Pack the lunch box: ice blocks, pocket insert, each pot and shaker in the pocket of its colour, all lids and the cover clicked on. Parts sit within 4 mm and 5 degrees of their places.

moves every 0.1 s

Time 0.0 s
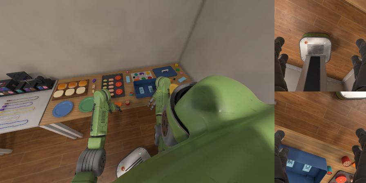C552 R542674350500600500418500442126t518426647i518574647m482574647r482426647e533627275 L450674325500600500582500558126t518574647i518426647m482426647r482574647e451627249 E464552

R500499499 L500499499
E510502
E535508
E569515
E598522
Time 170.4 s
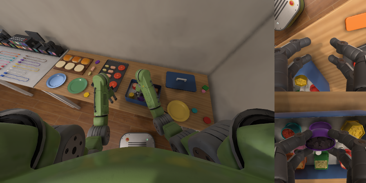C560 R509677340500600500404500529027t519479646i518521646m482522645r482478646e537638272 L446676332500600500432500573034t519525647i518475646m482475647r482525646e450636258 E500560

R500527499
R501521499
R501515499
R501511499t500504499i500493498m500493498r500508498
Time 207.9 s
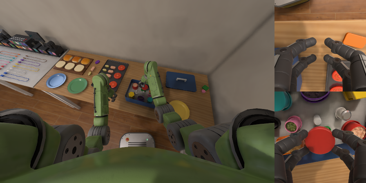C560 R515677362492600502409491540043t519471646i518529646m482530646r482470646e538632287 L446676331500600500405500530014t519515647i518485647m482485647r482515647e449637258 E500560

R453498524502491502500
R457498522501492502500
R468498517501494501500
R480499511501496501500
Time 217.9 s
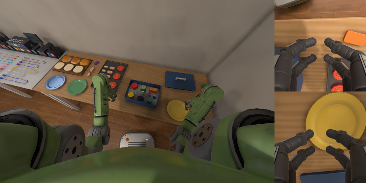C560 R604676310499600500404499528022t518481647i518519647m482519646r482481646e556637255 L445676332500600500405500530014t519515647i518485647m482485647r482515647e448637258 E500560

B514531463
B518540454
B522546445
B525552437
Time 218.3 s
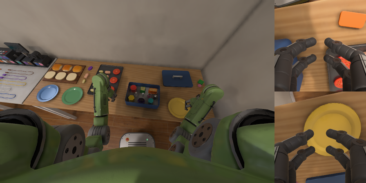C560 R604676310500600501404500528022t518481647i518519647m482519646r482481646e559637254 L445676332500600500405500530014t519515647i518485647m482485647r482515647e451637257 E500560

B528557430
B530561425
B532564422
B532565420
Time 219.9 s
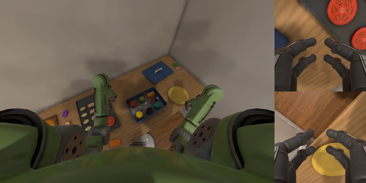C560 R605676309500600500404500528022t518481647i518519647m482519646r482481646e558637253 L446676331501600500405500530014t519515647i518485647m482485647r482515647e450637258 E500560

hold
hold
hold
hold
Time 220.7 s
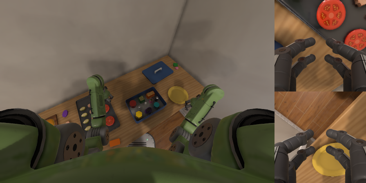C560 R605676310500600500404500528022t518481647i518519647m482519646r482481646e557637253 L435678329501600500408501540020t519518647i518483647m482483647r482517647e448637257 E500560

L446508487500515500500t500504500i500495500m500495500r500505500
L444508487500515501500t500502500i500497500m500498500r500502500
L444507487500515501500t500505500i500494500m500494500r500506500
L444507487500516501500t500502500i500498500m500498500r500502500
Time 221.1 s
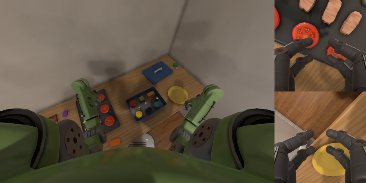C560 R605676310500600500404500528022t518481647i518519647m482519646r482481646e557637254 L413681324501600500419501558028t519522647i518478647m482478647r482522647e445637257 E500560

L444507487501516501500t500506500i500494500m500494500r500506500
L444508487501516501500t500502500i500498500m500498500r500502500
L444507487500515501500t500506500i500494500m500494500r500506500
L443507487500515501500t500502500i500498500m500498500r500502500
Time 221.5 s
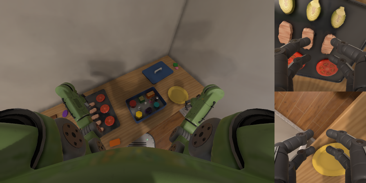C560 R605676310500600500404500528022t518481647i518519647m482519646r482481646e557637254 L390684320502600500433501575038t519527647i518473647m482473647r482527647e438635260 E500560

L444507487500516501500t500506500i500494500m500493500r500507500
L444508487500516501500t500502500i500498500m500498500r500502500
L444507487500516502500t500506500i500493500m500493500r500507500
L444507487500515502500t500502500i500498500m500498500r500502500
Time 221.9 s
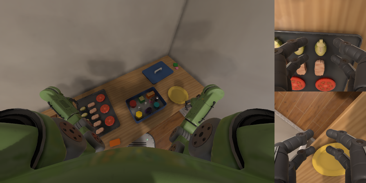C560 R605676310500600500404500528022t518481647i518519647m482519646r482481646e557637254 L367688314501600500452501588048t519532647i518468647m482468647r482532647e427633265 E500560

L444507488500515501500t500506500i500493500m500493500r500507500
L445507488500515501500t500502500i500498500m500498500r500502500
L447506488501515501500t500506500i500493500m500493500r500507500
L451506489501514501500t500502500i500498500m500498500r500502500
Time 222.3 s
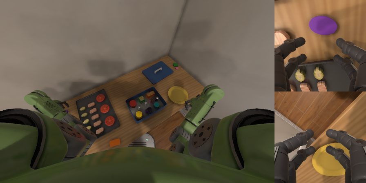C560 R605676310500600500404500528022t518481647i518519647m482519646r482481646e558637253 L345691310502600500471500596058t519537647i518463647m482463647r482537647e411627269 E500560

L463504491500510501500t500505500i500495500m500495500r500505500
L477502494500507502500
L490500498
L497498500
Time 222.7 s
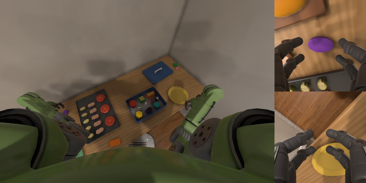C560 R605676310500600500404500528022t518481647i518519647m482519646r482481646e558637254 L336692308500600500480500598065t519541647i518460647m482460647r482540647e403622271 E500560

hold
L501499499500500500500
hold
hold
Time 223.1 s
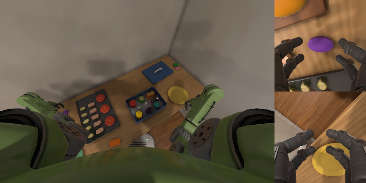C560 R605676310500600500404500528022t518481647i518519647m482519646r482481646e558637254 L336692308500600500480500598065t519541647i518460647m482460647r482540647e403622271 E500560

hold
hold
L502499500
L503499500
hold
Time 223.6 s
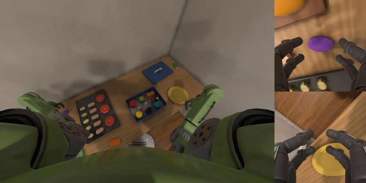C560 R605676310500600500404500528022t518481647i518519647m482519646r482481646e558637254 L336692308500600500480500598065t519541647i518460647m482460647r482540647e403622271 E500560

hold
hold
L502505500
L504512500500501500500
L506519500
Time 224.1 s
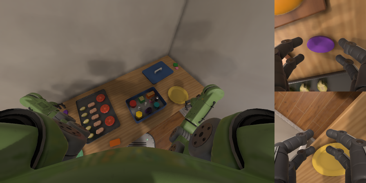C560 R605676310500600500404500528022t518481647i518519647m482519646r482481646e558637254 L337696308501600500481500598065t519541647i518460647m482460647r482540647e403623271 E500560

L505521501501501501500
L503519500
L501512500
hold
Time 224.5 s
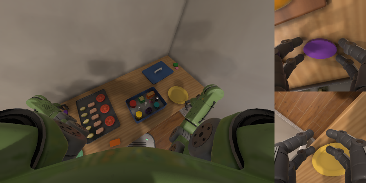C560 R605676310500600500404500528022t518481647i518519647m482519646r482481646e558637254 L338703309500600500481500598065t519541647i518460647m482460647r482540647e404625271 E500560

L501501499
hold
Lt500497500i500503500m500503500r500497500
Lt500492500i500508500m500508500r500492500
Lt500488500i500512500m500512500r500488500
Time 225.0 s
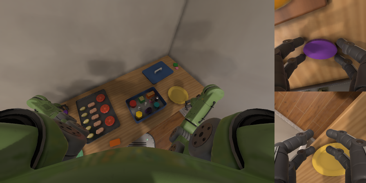C560 R605676310500600500404500528022t518481647i518519647m482519646r482481646e558637254 L338703309500600500481500598055t519535647i518464647m482464647r482536647e404625271 E500560

Lt500492500i500508500m500508500r500492500
Lt500495499i500507499m500507499r500493499
Lt500493498i500511497m500511497r500489497
Lt500491497i500514496m500514496r500486496
Lt500492498
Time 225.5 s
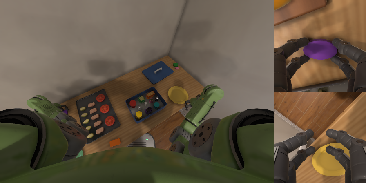C560 R605676310500600500404500528022t518481647i518519647m482519646r482481646e558637254 L338703309500600500481500598041t519528646i518471646m482471646r482529646e404625271 E500560

hold
hold
L504489500m500511498
L509480503500501500500
L523474509500505500500
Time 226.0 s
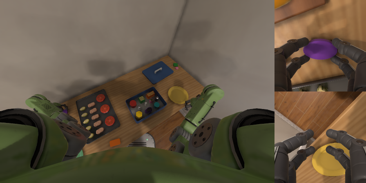C560 R605676310500600500404500528022t518481647i518519647m482519646r482481646e558637254 L340699309500600501481499598041t519528646i518471646m482471646r482529646e406625270 E500560

L538475515500508500500
L548479519500511500500
L552482520499512500500
L554487519499512499500
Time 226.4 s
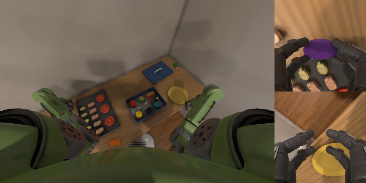C560 R605676310500600500404500528022t518481647i518519647m482519646r482481646e557637254 L356691316499600500495500600041t519528646i518471646m482471646r482529646e418629269 E500560

L555490518500511499500
L556493517500511499500
L556493516500511499500
L557494515500511499500
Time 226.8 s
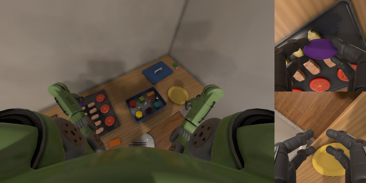C560 R605676310500600500404500528022t518481647i518519647m482519646r482481646e557637254 L379687323499600500511500599041t519528646i518471646m482471646r482529646e431632266 E500560

L557493514500511499500
L557493512500511499500
L556493511500510499500
L557494509500510499500
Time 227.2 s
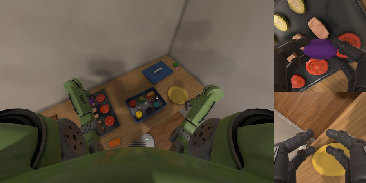C560 R605676310500600500404500528022t518481647i518519647m482519646r482481646e557637254 L402684329499600500526500597041t519528646i518471646m482471646r482529646e440633262 E500560

L558493508500511499500
L557493507500511499500
L557493505500511499500
L558493503500510499500
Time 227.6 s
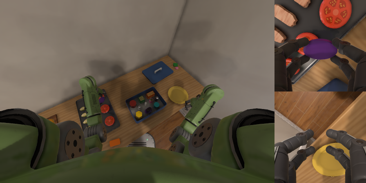C560 R605676310500600500404500528022t518481647i518519647m482519646r482481646e557637254 L425681332499600500540500592041t519528646i518471646m482471646r482529646e446633258 E500560

L558493502500510499500
L557494500500510499500
L557493500500510499500
L558494497500511499500
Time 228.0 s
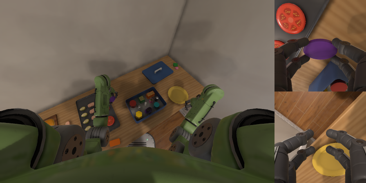C560 R605676310500600500404500528022t518481647i518519647m482519646r482481646e557637254 L449679332499600500552501585041t519528646i518471646m482471646r482529646e450633257 E500560

L558495495500513499500
L557497491500513498500
L557498489500511498500
L556499487500510499500
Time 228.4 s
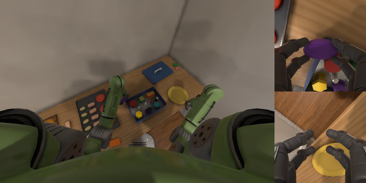C560 R605676310500600500404500528022t518481647i518519647m482519646r482481646e557637254 L472677329500600500566500575041t519528646i518471646m482471646r482529646e453633256 E500560

L556500485500511499500
L555500483500511499500
L555500482500512499500
L555500481500512499500
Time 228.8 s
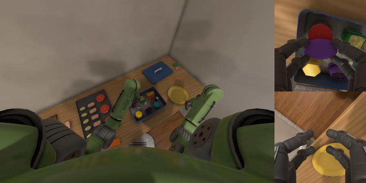C560 R605676310500600500404500528022t518481647i518519647m482519646r482481646e557637254 L495677322499600500577500564041t519529646i518471646m482471646r482529646e457633258 E500560

L554500479500511499500
L551500479500510499500
L546500480500508499500
L535499485500506499500
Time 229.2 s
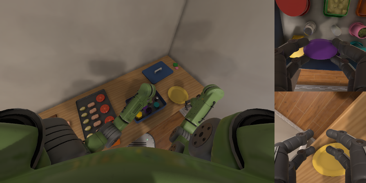C560 R605676310500600500404500528022t518481647i518519647m482519646r482481646e557637254 L516678314499600501585500552041t519528646i518471646m482471646r482529646e464633260 E500560

L522500489500504499500
L510499495
hold
hold
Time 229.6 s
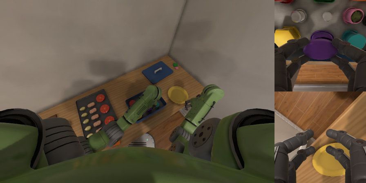C560 R604676310500600500404500528022t518481647i518519647m482519646r482481646e557637254 L522677311500600501587500549041t519528646i518471646m482471646r482529646e467632260 E500560

hold
L499500499
Li501511497m501511497r501488497
L498500499
L497500499
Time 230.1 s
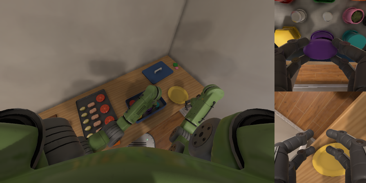C560 R605676310500600500404500528022t518481647i518519647m482519646r482481646e557637254 L522678311500600501587500549041t519529646i518471646m482472646r482529646e467632260 E500560

hold
L499500499i501511498m501511498r501488497
hold
L500501499
